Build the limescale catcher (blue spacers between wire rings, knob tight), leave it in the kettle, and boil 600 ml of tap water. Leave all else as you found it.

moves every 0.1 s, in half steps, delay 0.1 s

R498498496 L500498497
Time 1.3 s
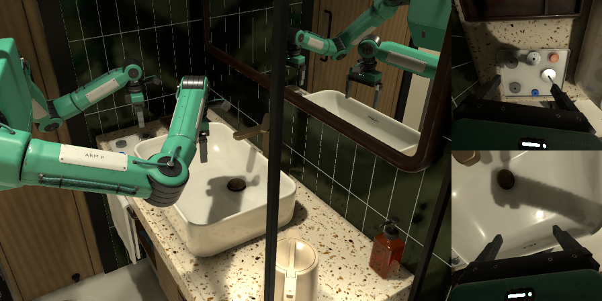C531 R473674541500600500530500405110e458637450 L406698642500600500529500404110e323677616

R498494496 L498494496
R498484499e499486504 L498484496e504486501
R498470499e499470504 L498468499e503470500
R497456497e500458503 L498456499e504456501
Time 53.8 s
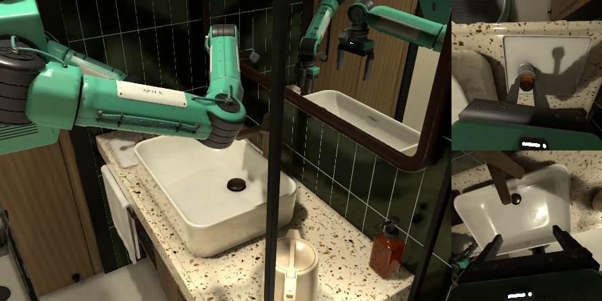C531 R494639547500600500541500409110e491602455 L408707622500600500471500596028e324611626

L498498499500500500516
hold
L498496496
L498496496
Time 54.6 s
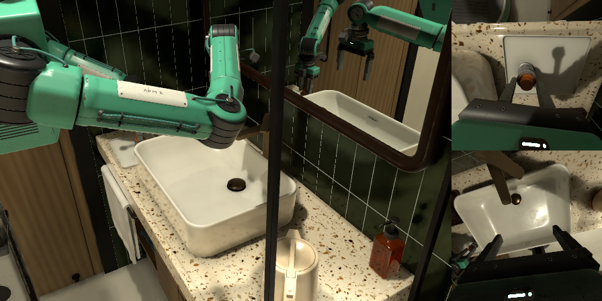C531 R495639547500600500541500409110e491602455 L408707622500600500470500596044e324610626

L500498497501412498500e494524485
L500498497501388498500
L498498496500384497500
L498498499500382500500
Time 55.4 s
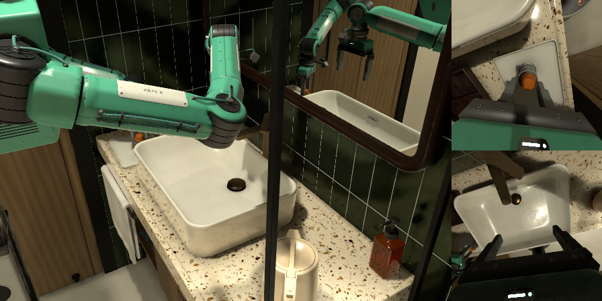C531 R495639547500600500541500409110e491602455 L408707622500600500402500481044e320621618

L498498496501384498500e493546464
L498498496498384499500
L498498496498382499500
L500498497500384500500
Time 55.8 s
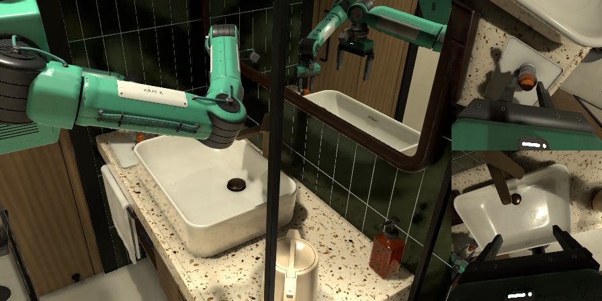C531 R495639547500600500541500409110e491602455 L408707622501600500449500414044e318630610

L500500497502384501500e506556445
L500500497501384498500
L498498496501384498500
L498498496500386500500
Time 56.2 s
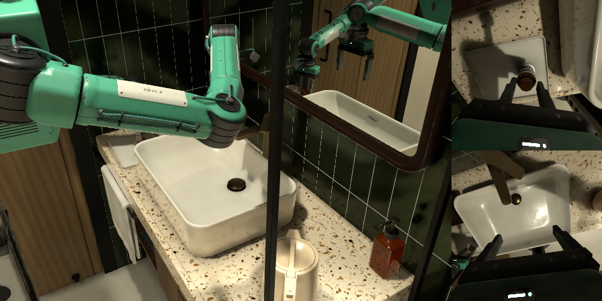C531 R495639547500600500541500409110e491602455 L408707622501600500530500405044e318641598

L500498497500384500500
L500498497500384500500
L501498496500384500500
L501498496500386500500
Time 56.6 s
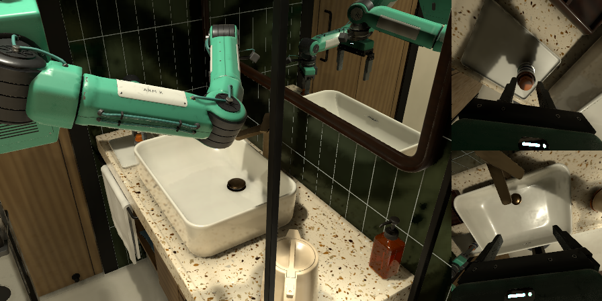C531 R495639547500600500541500409110e491602455 L408707622500600500591499458044e323652584

L500498497500384500500
L498498496500384500500
L500498497502384501500
L500498497502386501500
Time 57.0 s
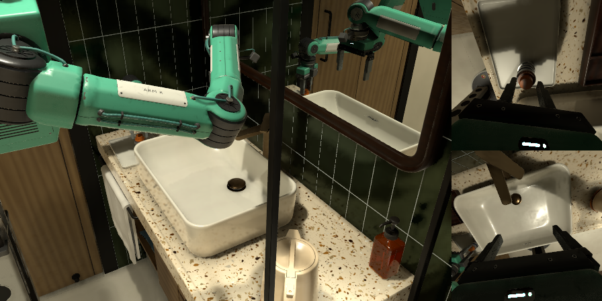C531 R495639547500600500541500409110e491602455 L408707622501600499592500540044e333662568

L500498497503384500500
L501498496501384498500
L501498496500384500500
L500498497500386500500
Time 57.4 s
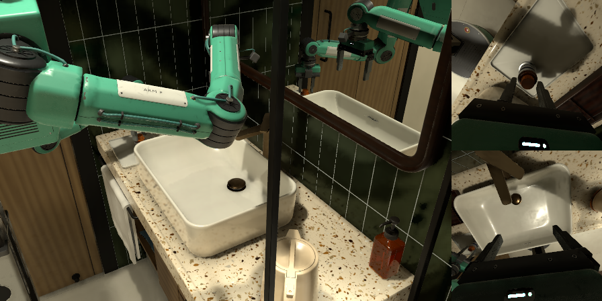C531 R495639547500600500541500409110e491602455 L408707622501600500532500595044e349667552

L500498497502392501500e578504447
L500498497502432501500
L500496500502474501500
hold
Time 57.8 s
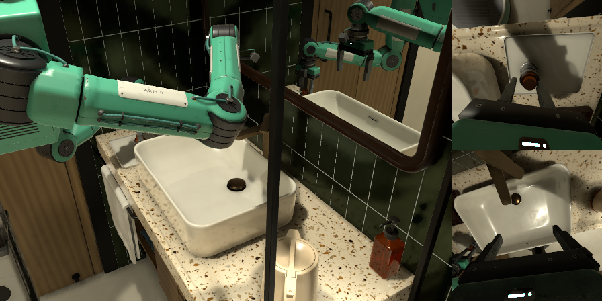C531 R495639547500600500541500409110e491602455 L408707621501600500471500596044e359667544

hold
hold
L500498497500500500500
L500498500
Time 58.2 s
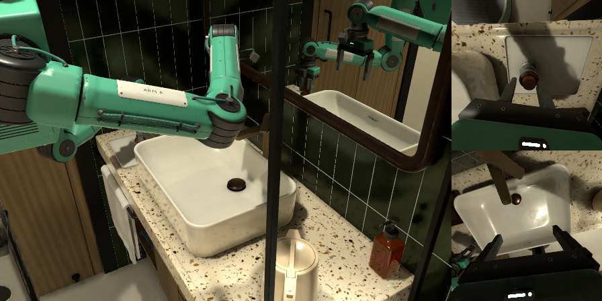C531 R495639547500600500541500409110e491602455 L408707622500600500471500596044e359667544

L502498504
L501498506
hold
hold
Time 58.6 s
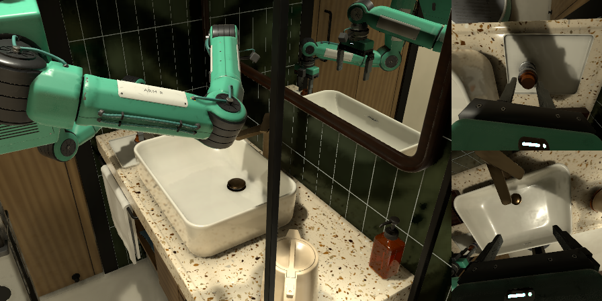C531 R495639547500600500541500409110e491602455 L408707623500600500471500596044e360667545

L500498497501500498475
hold
L500498497500500500500
hold
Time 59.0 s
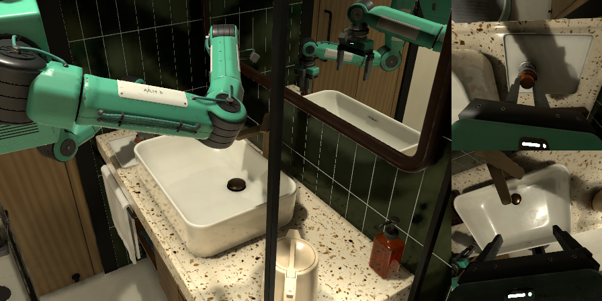C531 R495639547500600500541500409110e491602455 L409707623501600500471500596028e360667545

hold
L498506499
L498512499500508500500
L498514496500544500500
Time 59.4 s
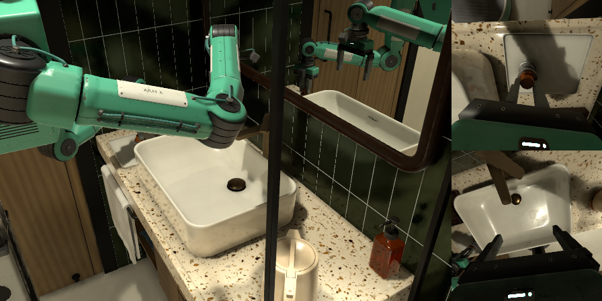C531 R494639547500600500541500409110e491602455 L408707623501600500473500596028e359667546

L498512496500586500500e436500544
L498512499500608500500e421496560
L497512500500614500500e422490565
L497512500500614500500e426484566
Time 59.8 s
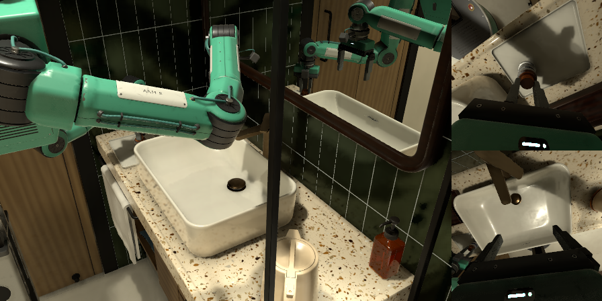C531 R494639547500600500541500409110e491602455 L409707623500600501540499592028e345666556

L497512500500616500500e431476570
L497512500500616500500e435472574
L497512500500614500500e441466573
L497512500499614502500
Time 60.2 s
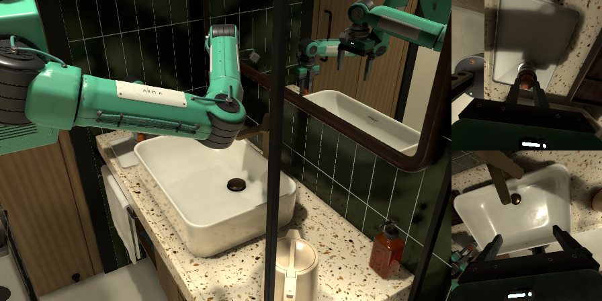C531 R494639547500600500541500409110e491602455 L409707623500600501594499534028e332660571

L497512500499616502500
L498512499498616499500
L500510500498614499500
L500510500500614500500
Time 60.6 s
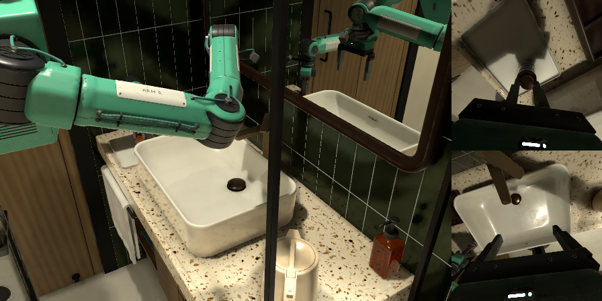C531 R494639547500600500541500409110e491602455 L409707623501600501589500455028e323651586

L498510499499614502500
L498508496499616502500
L498508496499614502500
L499508494502616501500
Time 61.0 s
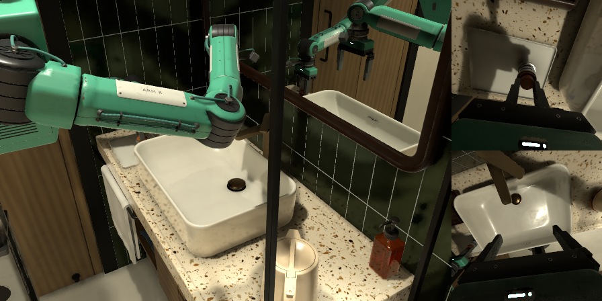C531 R494639547500600500541500409110e491602455 L408708623501600500528500404028e319640600

L499508494502614501500
L499508494499616502500
L497508495499616502500
L497508495499614502500
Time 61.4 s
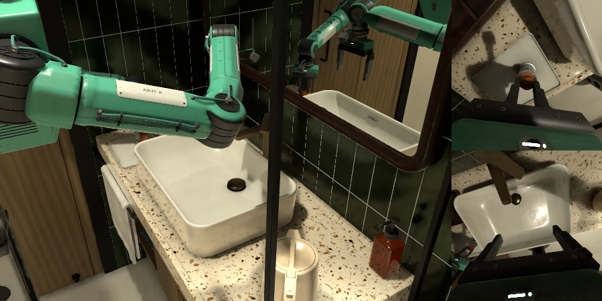C531 R495639547500600500541500409110e491602455 L409708623501600501450501414028e319629612

L498508493500614503500e512470530
L498508493500616503500
L496508492500616503500
L495508493499616502500
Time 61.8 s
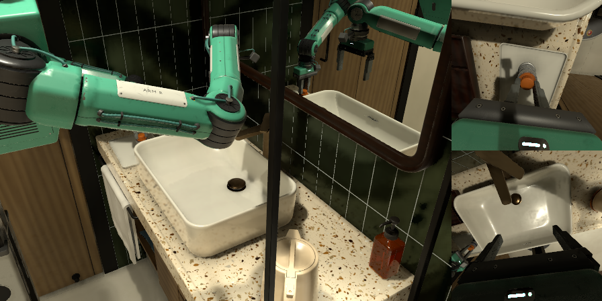C531 R495639547500600500541500409110e491602455 L409708623501600501403501478028e321621618

L495508493499614502500
L495508493500614503500
L495508493500614503500
L494508495500616503500
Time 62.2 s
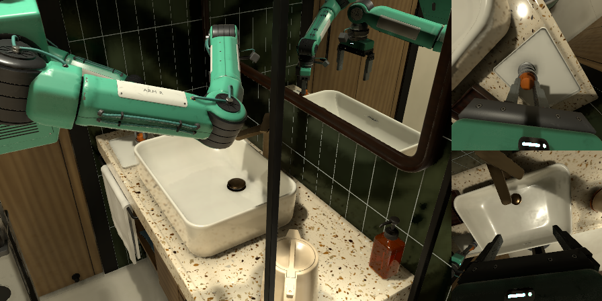C531 R495639547500600500541500409110e491602455 L409708623501600500416501555028e323614623

L494508495500608503500
L492508494500570503500
hold
L494508495502506501500
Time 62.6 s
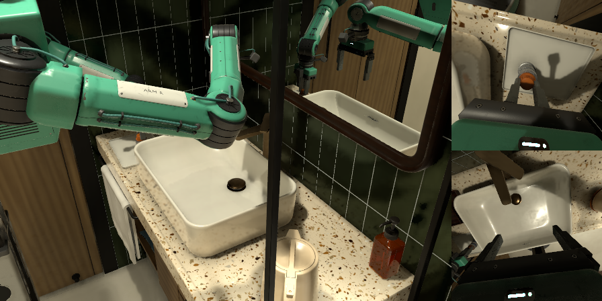C531 R495639547500600500541500409110e491602455 L409708623501600500454501589028e325611625

hold
hold
L494502495
L494498495499500502517
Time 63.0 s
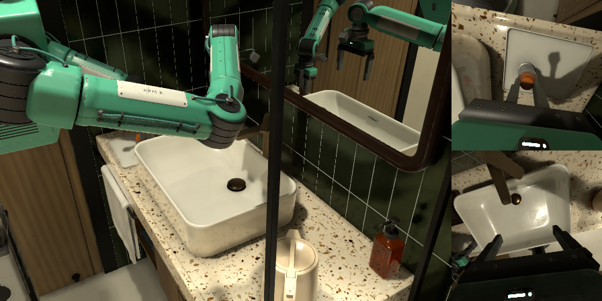C531 R495639547500600500541500409110e491602455 L409708623501600500454500589028e325611625

hold
hold
L500496497
hold
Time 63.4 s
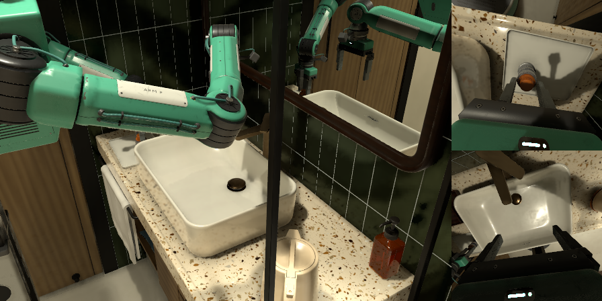C531 R495639547500600500541500409110e491602455 L408708623500600500454501589045e324611625

L500494497
L498494499501494498500
L498496499501456498500e495516491
L497498497500414500500
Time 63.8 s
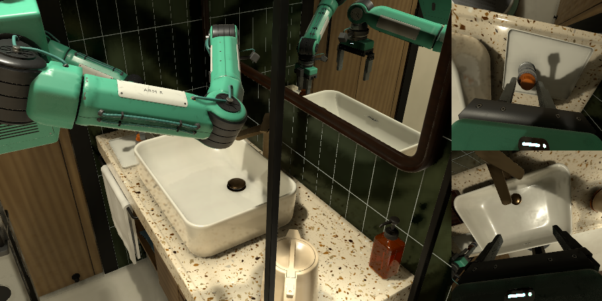C531 R495639547500600500541500409110e491602455 L409707623501600500444500583045e324611625

L498498496500390500500
L500498497500386500500
L500498497501386498500
L498498496501388498500
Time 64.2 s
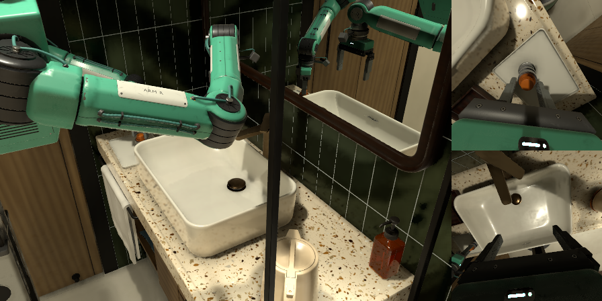C531 R495639547500600500541500409110e491602455 L409707623500600500402500518045e322616622

L498498496500388500500e491536472
L500498497498388499500
L498500496501386498500
L497500497501388498500
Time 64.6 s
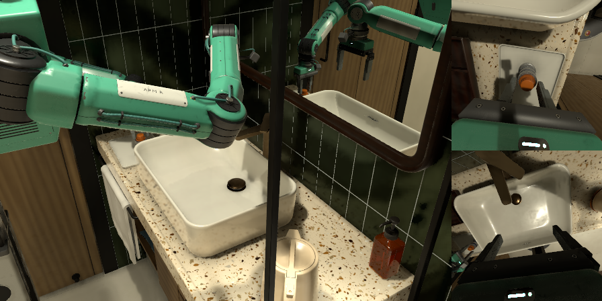C531 R495639547500600500541500409110e491602455 L408707623501600500419501441045e320623616

L500498497500388500500e497548462
L500498497500388500500
L498498496500388500500
L498498496501386498500
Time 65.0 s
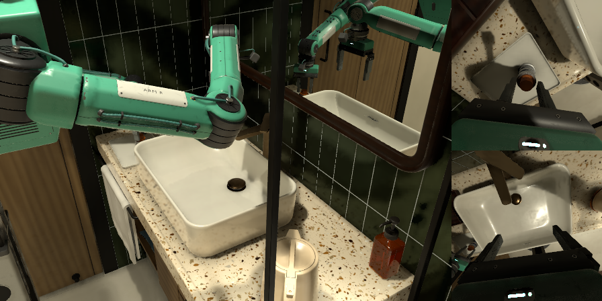C531 R495639547500600500541500409110e491602455 L408707623500600500487500401045e318633608

L500498497501388498500
L501500496500388500500
L500498497500388500500e516558436
L498498496501386498500
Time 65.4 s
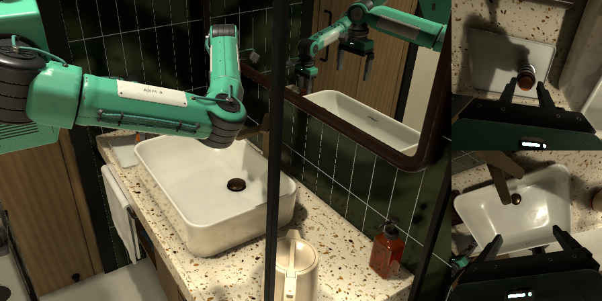C531 R495639547500600500541500409110e491602455 L409707623500600500563500422045e320643596

L498498496501388498500
L500498497500388500500
L500498497500388500500
L501500496500388500500
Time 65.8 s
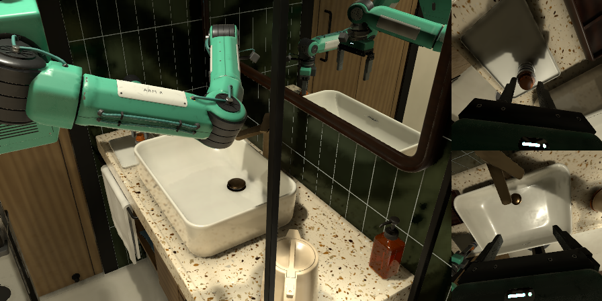C531 R495639547500600500541500409110e491602455 L408707623500600500600500492045e325654581

L501498496501388498500
L501498496501388498500
L500498497500388500500
L500498497500388500500
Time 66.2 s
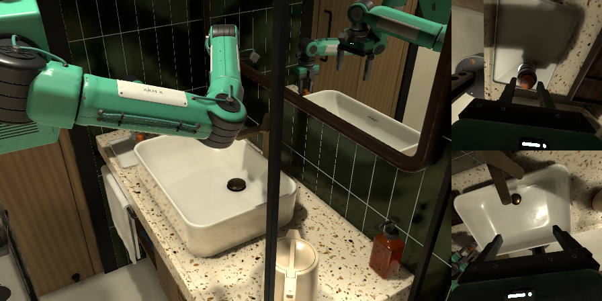C531 R495639547500600500541500409110e491602455 L408707623501600500574500567045e336663565

L501498498502388501500e567524436
L500498497502388501500
L500498497500390500500
L500496497500396500500
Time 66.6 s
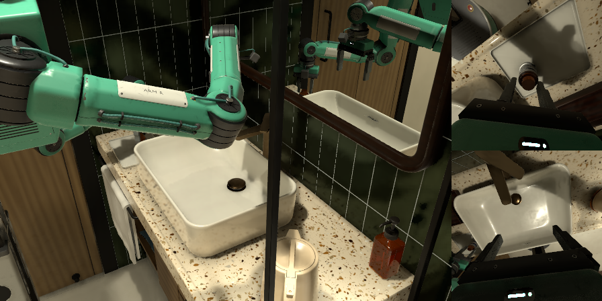C531 R495639547500600500541500409110e491602455 L408707623501600500502500600045e350667551

L500498497502432501500e548502469
L500498497502474501500
hold
hold
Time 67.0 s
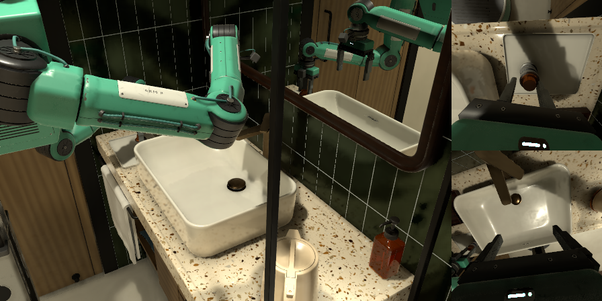C531 R495639547500600500541500409110e491602455 L409707623500600500472500596045e356667547

hold
L508496506
L514496514
L511496512
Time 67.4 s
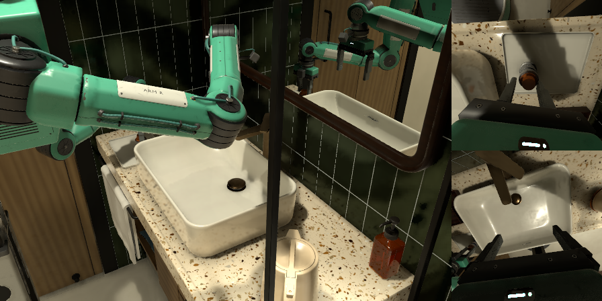C531 R495639547500600500541500409110e491602455 L410707624500600500473500596045e358667549

hold
L500498497
L498498496500500500475
hold
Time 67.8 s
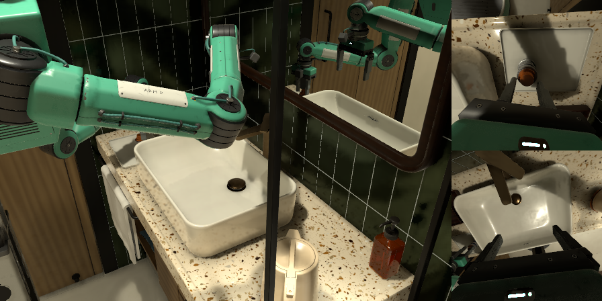C531 R495639547500600500541500409110e491602455 L410707625500600500473500596041e358667549

hold
hold
L500500497
L500510497
L498520499501508498490
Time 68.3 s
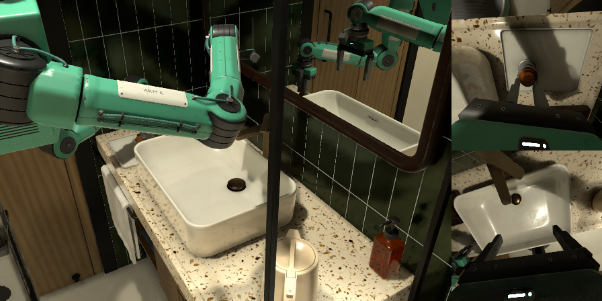C531 R495639547500600500541500409110e491602455 L411707625500600500473500596027e358667549

L498522499501544498500
L497520500500586500500e441496545
L495516503500610500500e424490562
L493514505500608500500e427486565
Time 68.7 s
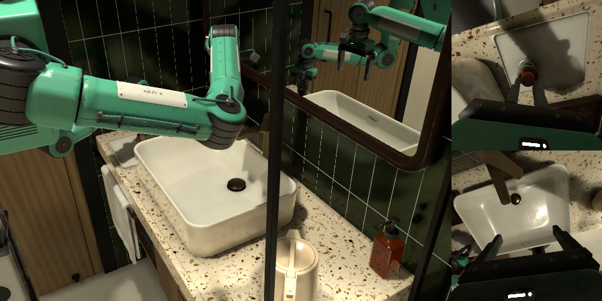C531 R495639546500600500541500409110e491602455 L411708624500600501513499599027e349666557

L494514501500584500500
L497514500500558500500
L498514499500542500500
L499514502500540500500
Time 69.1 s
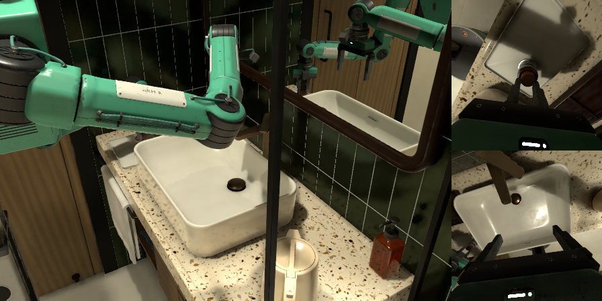C531 R494639547500600500541500409110e491602455 L411708625500600500562500579026e340663565

L497514500500540500500
L497514500500540500500
L498514499498538499500
L500514500498538499500
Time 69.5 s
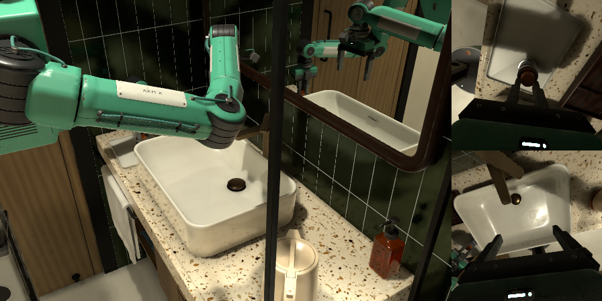C531 R494639547500600500541500409110e491602455 L410708625500600500581500559026e336661570

L500514500500538497500
L500514500500540497500
L498514499500540500500
L501514498500544500500
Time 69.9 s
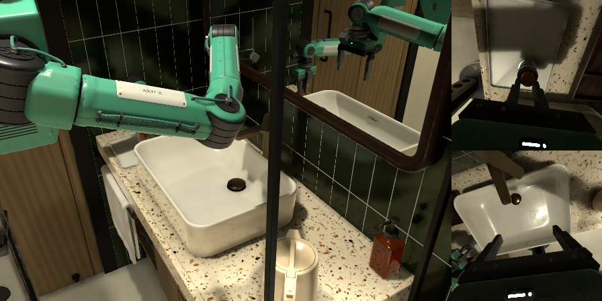C531 R494639547500600500541500409110e491602455 L410708625500600500594500535026e333659575

L500514497498568499500e471474546
L500514497498596499500
L497514497500612500500
L498514499500610500500
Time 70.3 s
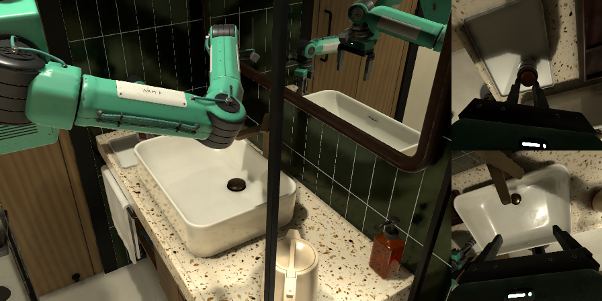C531 R494639547500600500541500409110e491602455 L411708625501600501598499482026e326652587

L498514496499584502500
L498514496499556502500
L498514493499544502500
L499514492497540500500
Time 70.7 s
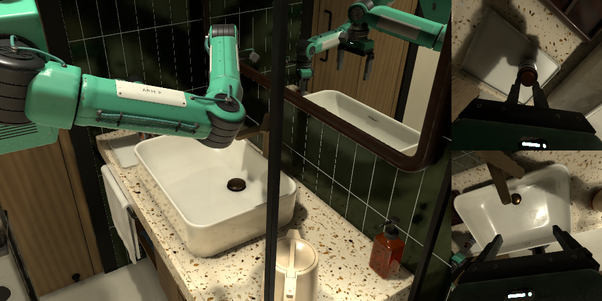C531 R494639547500600500541500409110e491602455 L410708626501600501575500434026e323646595

L499514492499540502500
L498514493499538502500
L499514492499540502500
L496514492497540500500
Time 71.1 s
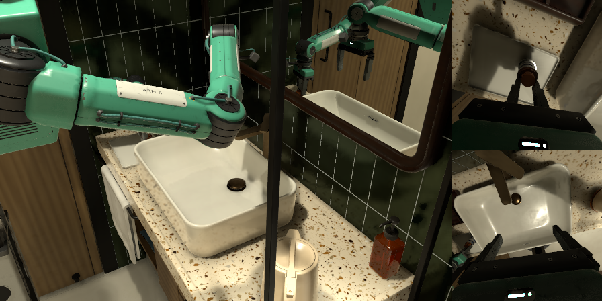C531 R494639547500600500541500409110e491602455 L411708626501600502555501416026e322642599

L498514490496540502500
L496514492497538503500
L496514492497538503500
L495514491499540502500
